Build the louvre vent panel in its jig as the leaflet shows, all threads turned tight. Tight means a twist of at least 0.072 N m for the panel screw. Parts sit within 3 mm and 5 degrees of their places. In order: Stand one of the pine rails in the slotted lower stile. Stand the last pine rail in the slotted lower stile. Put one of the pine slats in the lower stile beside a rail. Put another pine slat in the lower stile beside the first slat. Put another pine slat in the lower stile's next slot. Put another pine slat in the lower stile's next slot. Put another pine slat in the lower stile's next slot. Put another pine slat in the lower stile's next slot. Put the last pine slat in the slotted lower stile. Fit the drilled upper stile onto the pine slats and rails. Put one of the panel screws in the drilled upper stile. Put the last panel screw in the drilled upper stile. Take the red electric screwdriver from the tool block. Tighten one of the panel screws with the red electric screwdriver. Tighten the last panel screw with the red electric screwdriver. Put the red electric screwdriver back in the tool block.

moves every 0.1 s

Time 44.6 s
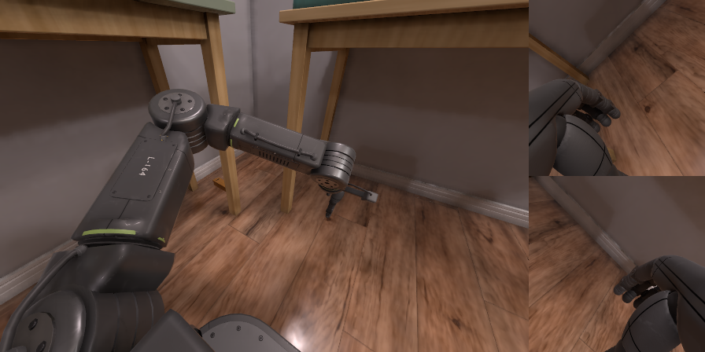C536 R638575275507599512547486587066t513500604i517579606m504579605r489579602l477577591e621562179 L549589335500600500445500416067t513500604i518421605m504421605r489421602l476420590e462529330 E533536

hold
hold
R500501500
hold
hold
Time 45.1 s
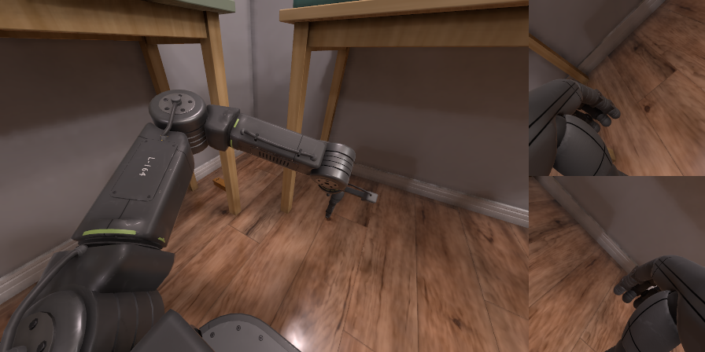C536 R638576275507599512547486587066t513500604i517579606m504579605r489579602l477577591e621562179 L548590335500600500445500416067t513500604i518421605m504421605r489421602l476420590e462530331 E533536

hold
L498501500
L490505502499501500500
L480511504
L465518508497502501500
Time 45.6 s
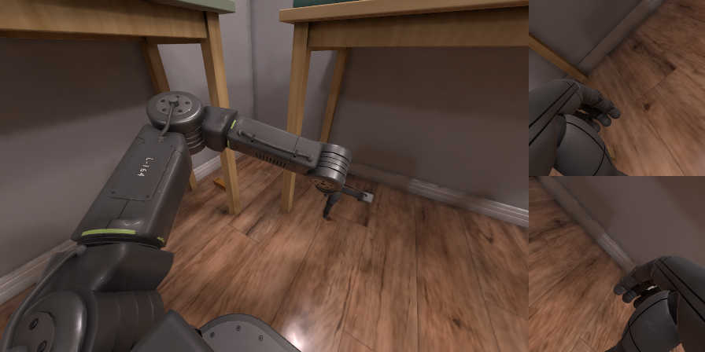C536 R638576275507599512547486587066t513500604i517579606m504579605r489579602l477577591e621562179 L546591336500600499445499417067t513500604i518421605m504421605r489421602l476420590e460531331 E533536

L453525511496503502500
L443529513495504502500
L438532514495505503500e439524495
L436533515495505503500e437525490
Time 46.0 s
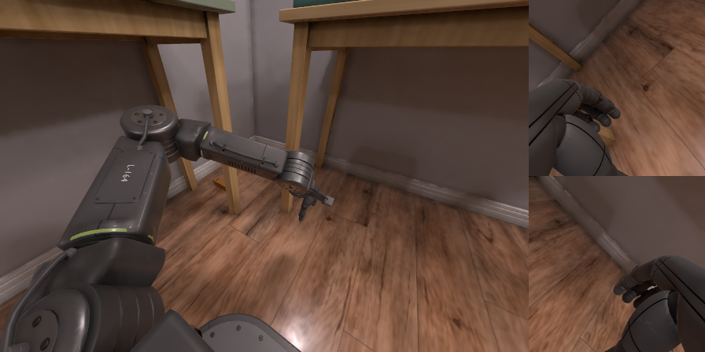C536 R638576275507599512547486587066t513500604i517579606m504579605r489579602l477577591e621562179 L530599340498600495442495419067t513500604i518421605m504421605r489421602l476420590e443538331 E533536

L435534515495504503500e438525485
L434535515495504502500e439527480
L434535514495504502500
L434535514495505502500
